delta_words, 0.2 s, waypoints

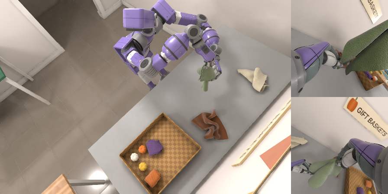R 190 904 605, 6 100 -7, 65 -9 -75, 2, tips 14 36 125, 20 53 126, 4 53 127, -13 47 122. L 230 1149 649, -70 31 -65, -68 1 74, 0, tips 14 -41 126, 19 -54 127, 4 -53 127, -12 -47 122. Base. Camera 1311, -17 89 42, 98 19 0

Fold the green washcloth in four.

R left 2 down 1 near 2 tipaway 0 close 2t503520493i500489496m501492496r500500500 L right 2 up 4 away 2 tipright 1t504470489i500517493m501510495r500500500 B500500500
